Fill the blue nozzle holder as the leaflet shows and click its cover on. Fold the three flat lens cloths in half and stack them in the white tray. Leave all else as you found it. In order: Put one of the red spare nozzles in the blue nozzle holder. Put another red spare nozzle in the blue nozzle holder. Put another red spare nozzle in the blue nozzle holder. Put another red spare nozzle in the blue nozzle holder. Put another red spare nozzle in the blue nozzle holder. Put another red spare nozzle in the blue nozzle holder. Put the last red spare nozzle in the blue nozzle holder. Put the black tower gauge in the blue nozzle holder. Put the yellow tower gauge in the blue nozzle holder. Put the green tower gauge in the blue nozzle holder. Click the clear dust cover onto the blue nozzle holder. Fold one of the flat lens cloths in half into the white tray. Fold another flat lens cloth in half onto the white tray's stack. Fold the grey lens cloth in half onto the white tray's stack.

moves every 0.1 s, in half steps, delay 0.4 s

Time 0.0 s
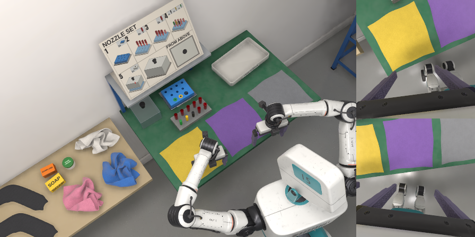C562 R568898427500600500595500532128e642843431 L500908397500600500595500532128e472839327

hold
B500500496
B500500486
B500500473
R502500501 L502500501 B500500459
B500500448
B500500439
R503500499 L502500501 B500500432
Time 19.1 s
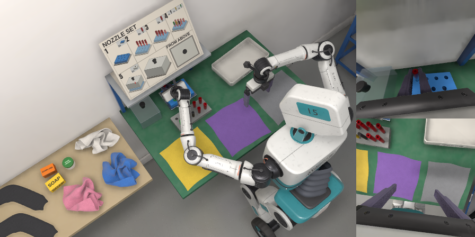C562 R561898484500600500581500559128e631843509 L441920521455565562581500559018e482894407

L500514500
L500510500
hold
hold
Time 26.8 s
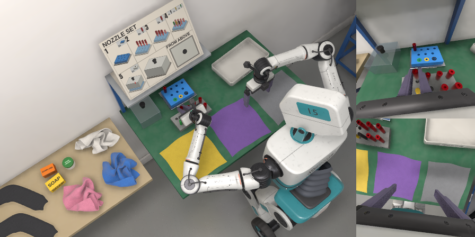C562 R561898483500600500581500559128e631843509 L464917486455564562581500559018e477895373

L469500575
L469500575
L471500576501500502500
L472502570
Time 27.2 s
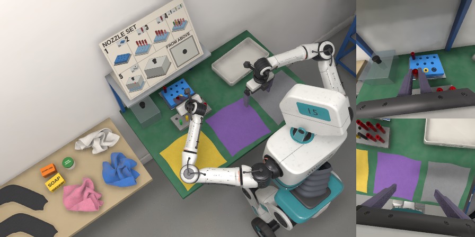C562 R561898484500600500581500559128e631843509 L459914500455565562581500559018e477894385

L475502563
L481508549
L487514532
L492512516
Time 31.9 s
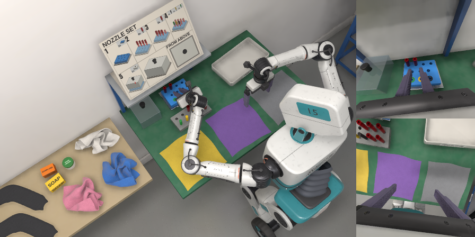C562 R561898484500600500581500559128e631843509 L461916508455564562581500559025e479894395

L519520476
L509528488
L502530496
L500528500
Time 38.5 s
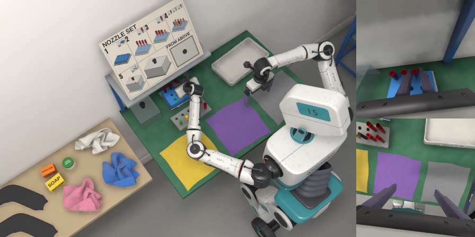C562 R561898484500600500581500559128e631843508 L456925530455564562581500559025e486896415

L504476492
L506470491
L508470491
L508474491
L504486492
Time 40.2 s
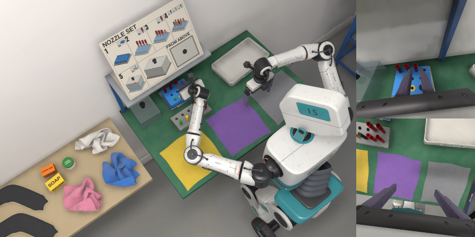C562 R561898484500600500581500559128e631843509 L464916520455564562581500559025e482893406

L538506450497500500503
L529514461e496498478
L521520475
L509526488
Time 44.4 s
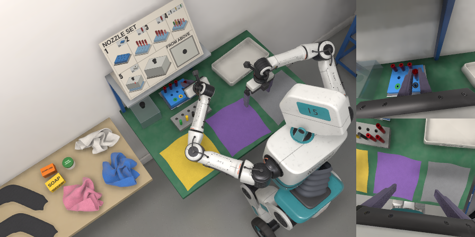C562 R561898484500600500581500559128e631842509 L468915526455565561581500559018e486892415

hold
hold
hold
L500504500
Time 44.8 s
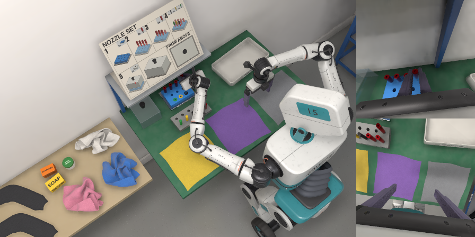C562 R561898484500600500581500559128e631843509 L464916535455565561581500559018e489891421

L501508502
L501512502
L502514499
L502516499
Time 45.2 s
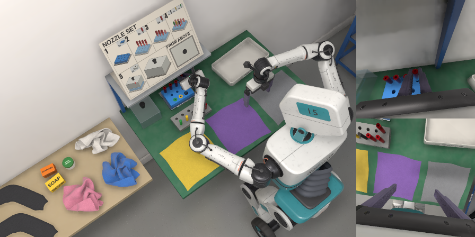C562 R561898484500600500581500559128e631843509 L464917535455565562581500559018e489892421

L500518500
L500520500
L500518500
L500516500
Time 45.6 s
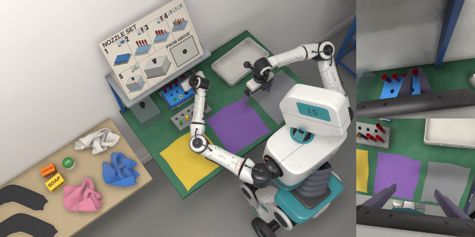C562 R561898484500600500581500559128e631843509 L464920535455564562581500559018e489893421

L500510500
L500506500
hold
hold
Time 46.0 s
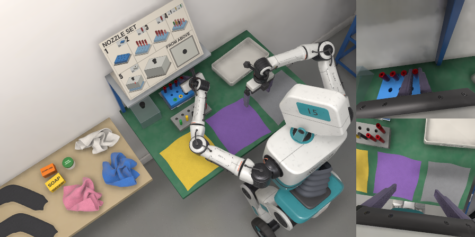C562 R561898484500600500581500559128e631843509 L464924535455565562581500559018e489895420

L500502500500500500510
L500502500500500500507
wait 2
L500498500
L500496500
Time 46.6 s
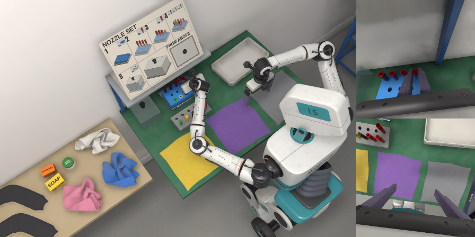C562 R561898484500600500581500559128e631843509 L464925535455564562581500559019e488896420

L502490499
L504484495
L504476492
L506472491
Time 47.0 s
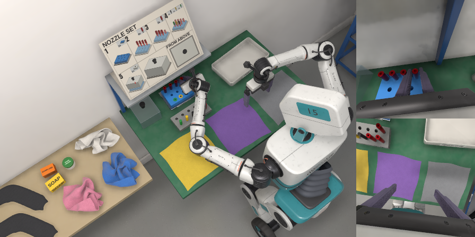C562 R561898484500600500581500559128e631843509 L464925535455564562581500559025e489896420

L507472490
L508476491
L504484495
L502494499
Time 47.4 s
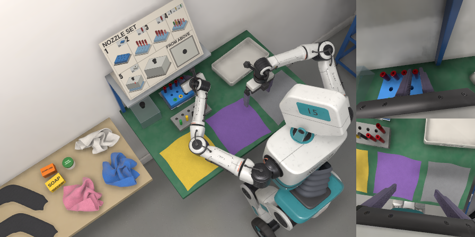C562 R561898484500600500581500559128e631843509 L464921534455564562581500559025e488895419

hold
hold
L509500488
L519500476
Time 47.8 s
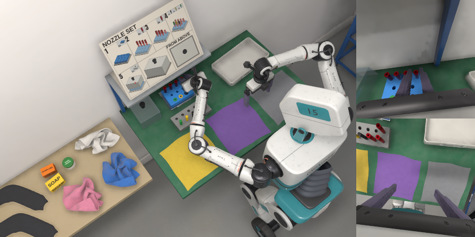C562 R561898484500600500581500559128e631843509 L466916532455564562581500559025e488893419

L529498461e483498467
L537500453
L541500445
L545500440499500498503
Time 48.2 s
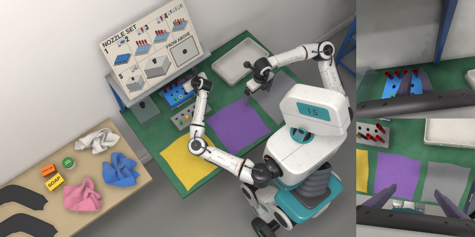C562 R561898484500600500581500559128e631843509 L467916531455564562581500559025e487893418

L547500438
L548500440
L544502445e489500468
Re498504501 L538506450e491496474
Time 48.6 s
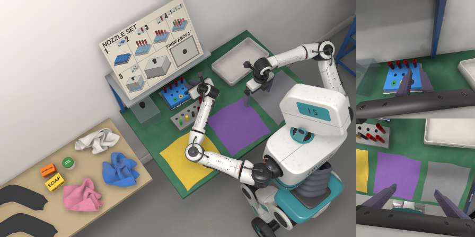C562 R561898484500600500581500559128e631843509 L475916520455564562581500559025e483893411

L529514461
L519522476
L510526490
L502530496
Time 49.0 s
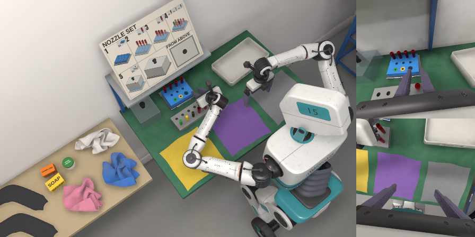C562 R561898484500600500581500559128e631842509 L485916507455564562581500559028e481894403

L500530500
L500526500
L500520500
L500514500
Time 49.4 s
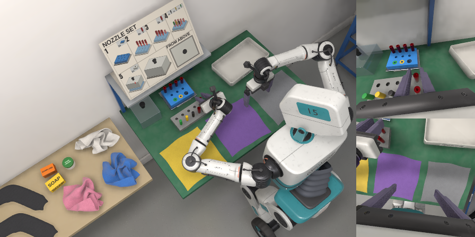C562 R561898484500600500581500559128e631843509 L489922503455564562581500559028e480896400

hold
hold
hold
L500500500500500500493
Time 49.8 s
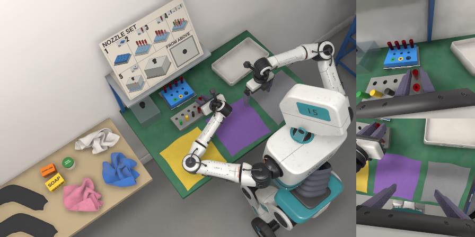C562 R561898484500600500581500559128e631843509 L489926503455564562581500559028e480898399

hold
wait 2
L500500500500500500493
hold
L500500500500500500493
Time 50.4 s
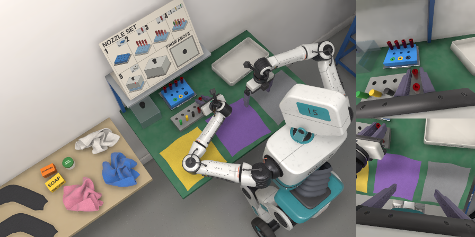C562 R561898484500600500581500559128e631843509 L489926503455564562581500559024e480899399

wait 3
L500494500
L500488500
L500480500
L500474500
L500468500
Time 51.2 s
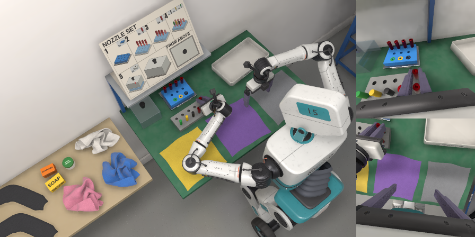C562 R561898484500600500581500559128e631843509 L489926503455564562581500559018e480899399

L496464501
L480466507
L461470514e498480497
L441482518
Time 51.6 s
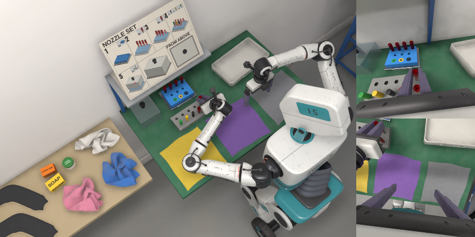C562 R561898484500600500581500559128e631843509 L489922503455565562581500559018e480897400

L431494521
L426498525
L426500525
L425500523
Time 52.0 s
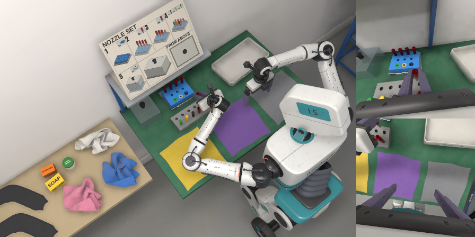C562 R561899484500600500581500559128e631844509 L483915505455565562581500559018e479893399

L428500523
L432502523
L440506519e502496506
L453510514
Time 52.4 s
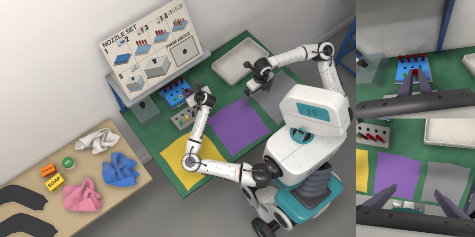C562 R561898484500600500581500559128e631844509 L467915510455565562581500559018e479894399

L468512511
L485512506
hold
hold
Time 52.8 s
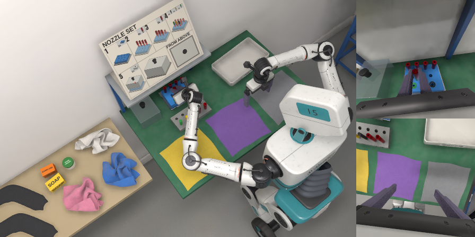C562 R561898484500600500581500559128e631843509 L452915514455565562581500559018e480893401

hold
L500502500
L500506500
L500512500
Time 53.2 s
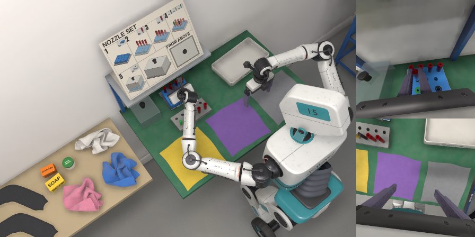C562 R561898484500600500581500559128e631843509 L450917516455564562581500559018e480894401

L500514500
L502516499
L502520499
L500520500
L500518500
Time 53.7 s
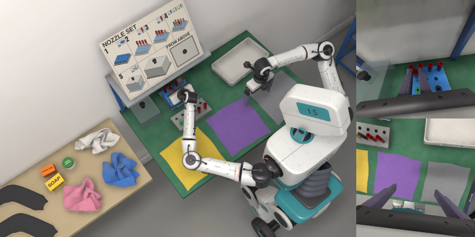C562 R561898484500600500581500559128e631843509 L449919516455564562581500559018e480895401

L500514500
L500512500
hold
hold
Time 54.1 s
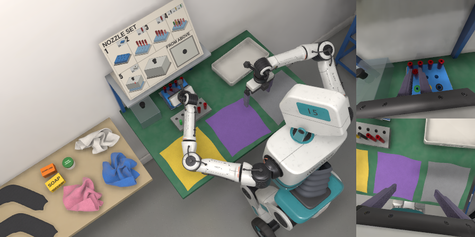C562 R561898484500600500581500559128e631843509 L450922515455564562581500559018e480896401

L500504500
hold
hold
L500502500500500500510
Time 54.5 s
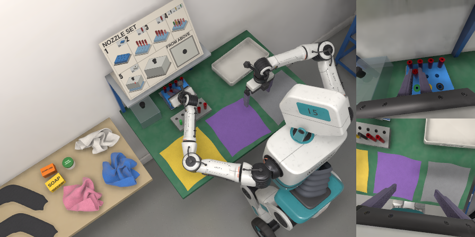C562 R561898484500600500581500559128e631843509 L450924515455564562581500559018e480897400

L500502500500500500507
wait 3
L500496500
L502490499
L504482495
L504476492
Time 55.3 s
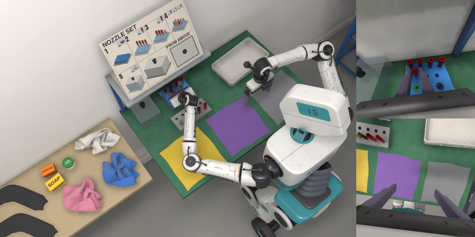C562 R561898484500600500581500559128e631843509 L450925515455564562581500559025e480898400

L506472491
L507472490
L507472490
L505484494
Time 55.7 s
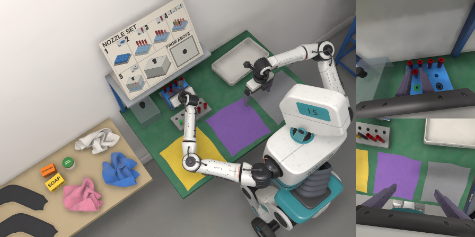C562 R561898484500600500581500559128e631843509 L450922515455564562581500559025e480897400

hold
hold
hold
L500500500
